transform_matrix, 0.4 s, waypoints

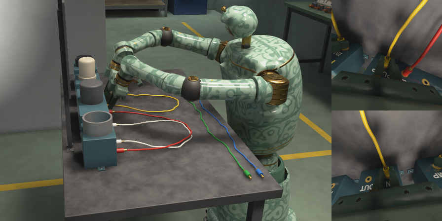R 708 -199 47, 39 0 -92, 0 100 -1, 14. L 706 -62 47, 39 -22 -89, 0 97 -24, 14. Base. Camera 874 1540 754, -23 -88 -41, -97 24 3
right matrix: -0.922 -0.002 0.388 0.708 -0.004 1.000 -0.005 -0.199 -0.388 -0.006 -0.922 0.047; gripper: 0.014
left matrix: -0.920 -0.003 0.392 0.706 -0.098 0.970 -0.224 -0.062 -0.379 -0.245 -0.892 0.047; gripper: 0.014
base: 0.000 0.000 0.000

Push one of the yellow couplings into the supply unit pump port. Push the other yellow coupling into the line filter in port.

right matrix: -0.914 0.009 0.405 0.726 0.007 1.000 -0.007 -0.200 -0.405 -0.004 -0.914 0.047; gripper: 0.000
left matrix: -0.913 -0.011 0.408 0.725 -0.109 0.970 -0.218 -0.062 -0.394 -0.243 -0.886 0.047; gripper: 0.000
